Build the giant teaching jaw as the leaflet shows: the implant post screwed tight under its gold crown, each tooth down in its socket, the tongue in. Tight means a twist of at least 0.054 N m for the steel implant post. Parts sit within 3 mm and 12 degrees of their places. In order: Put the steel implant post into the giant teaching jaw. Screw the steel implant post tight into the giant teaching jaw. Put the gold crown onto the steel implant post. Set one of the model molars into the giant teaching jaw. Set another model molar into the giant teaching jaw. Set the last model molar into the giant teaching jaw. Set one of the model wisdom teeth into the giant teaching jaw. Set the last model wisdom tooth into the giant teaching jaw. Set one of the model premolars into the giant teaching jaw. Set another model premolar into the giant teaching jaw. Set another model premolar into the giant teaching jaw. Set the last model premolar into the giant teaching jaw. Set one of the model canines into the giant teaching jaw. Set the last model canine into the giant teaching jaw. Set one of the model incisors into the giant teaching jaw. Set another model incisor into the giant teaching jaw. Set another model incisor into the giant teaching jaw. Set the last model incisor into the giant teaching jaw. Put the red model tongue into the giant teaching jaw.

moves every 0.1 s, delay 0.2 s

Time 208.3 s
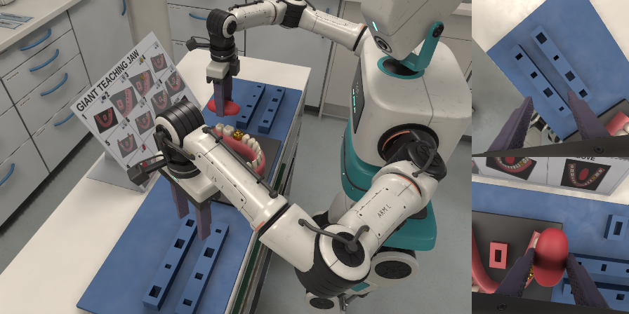C545 R491670465500600501531499595054e537617519 L479659360500600500432500573060e534618317

R502505455
R502511472
R501521488
R500528496
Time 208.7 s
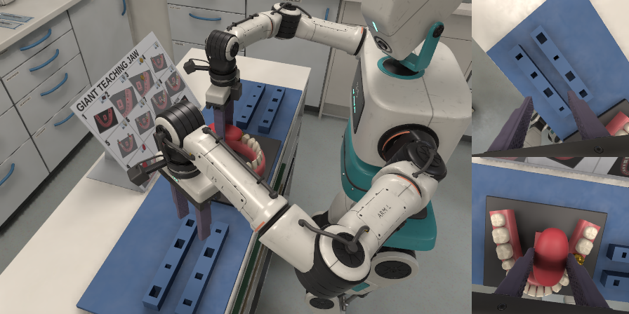C545 R492672442500600501531499595054e533617503 L479659360500600500432500573060e534618317

R500524500
R500515500e500505503
L500500500
R500501500
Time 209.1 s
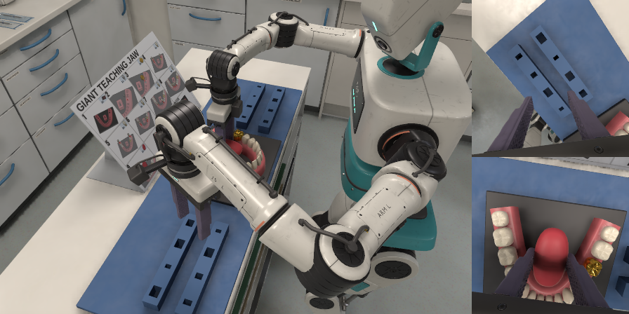C545 R492682440500600500531500595054e532622503 L479659360500600500432500573060e534618317

hold
hold
R500501501
R500503501
R500505501
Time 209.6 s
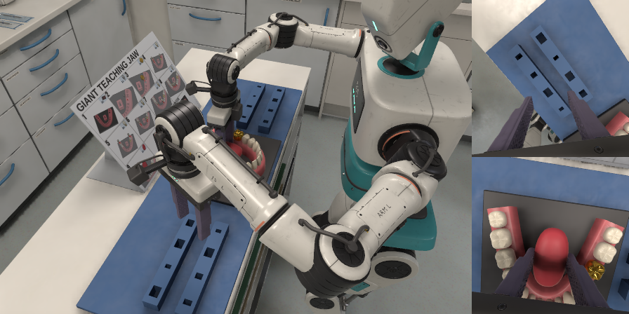C545 R492683440500600500531500595054e532622504 L479659360500600500432500573060e534618317

R500505500
R500505500
R500505500
R500505499
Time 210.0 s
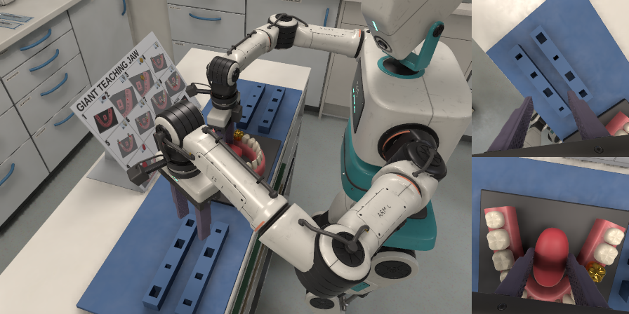C545 R492685440500600500531500595054e532623504 L479659360500600500432500573060e534618317

R500505499
R500505499
R500505499
R500506499
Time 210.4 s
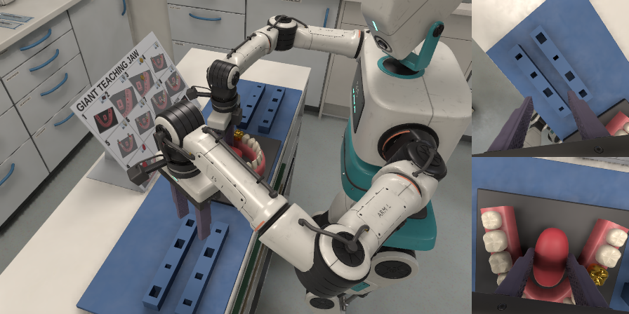C545 R492688440500600500531500595054e532625504 L479659360500600500432500573060e534618317

R500505499
R500504499
R500500500
hold
